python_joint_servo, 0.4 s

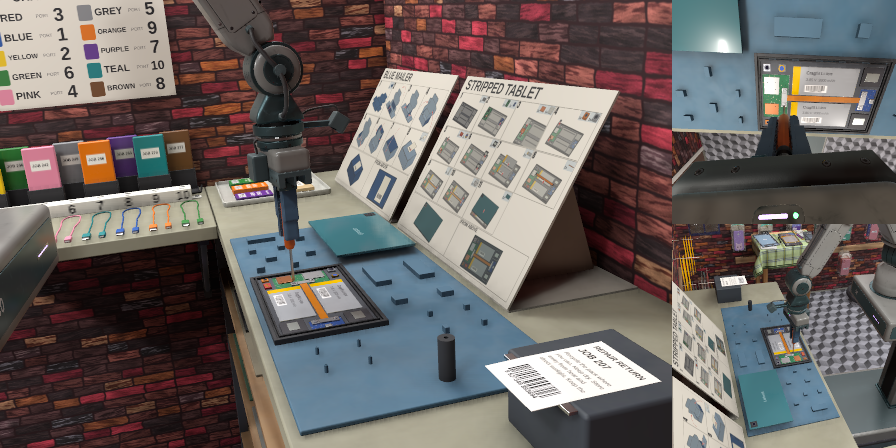R joints -30 37 -13 114 16 30 -4, 495 160 95, 0 0 -100, 18 -98 0, 15. Torso joints 571. Base. Camera 406 -747 359, 17 95 -28, 98 -19 -8
arm.servo_j([-0.529, 0.650, -0.223, 1.986, 0.275, 0.532, -0.072])
arm.gripper.move(0.015)
torso.move(0.571)
base.move(0.000, 0.000, 0.000)

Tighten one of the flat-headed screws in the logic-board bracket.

arm.servo_j([-0.335, 0.640, 0.021, 1.983, -0.019, 0.520, -0.783])
arm.gripper.move(0.000)
